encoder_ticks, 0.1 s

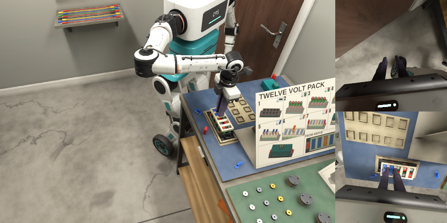R joints 102 64 -99 111 96 -90 -10, 422 -307 944, 0 -1 -100, 84 -54 0, 15. L joints -1 37 -75 57 -159 23 -87, 110 331 369, 0 0 -100, 57 -82 0, 30. Torso joints 347. Base. Camera 689 -947 1672, -45 50 -74, 74 67 0
3209,2772,922,3309,3135,1021,1930,15,2039,2466,1191,2700,236,2305,1062,30,347,0,0,2048

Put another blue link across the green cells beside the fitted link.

3209,2772,922,3309,3135,1021,1930,20,2039,2466,1191,2700,236,2305,1063,30,347,0,0,2048
